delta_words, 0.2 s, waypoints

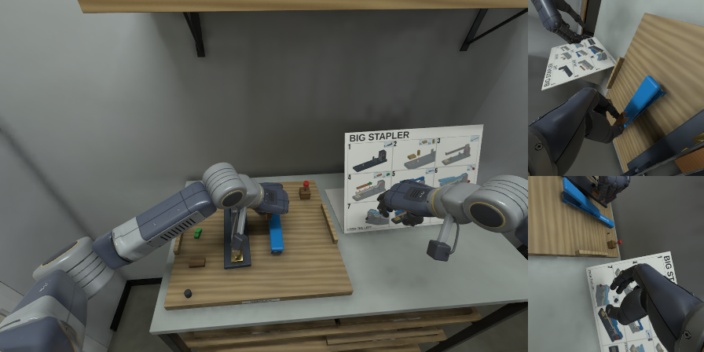R 325 458 371, 30 91 30, -70 0 72, 29, tips 15 25 124, 24 69 126, 6 68 125, -10 41 66, -21 39 60. L 12 503 425, -13 85 51, -99 -10 -9, 1, tips 15 -36 124, 16 -59 125, 6 -45 63, -10 -42 56, -22 -41 51. Base. Camera 611, 0 66 75, 100 0 0

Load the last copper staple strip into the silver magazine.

R right 0 ccw 1t500499500i500500500m500501500r500500500l500500499 L left 80 up 10 near 28 tipleft 1 close 1t501489497i502511497r499499499l500501500 B500500500
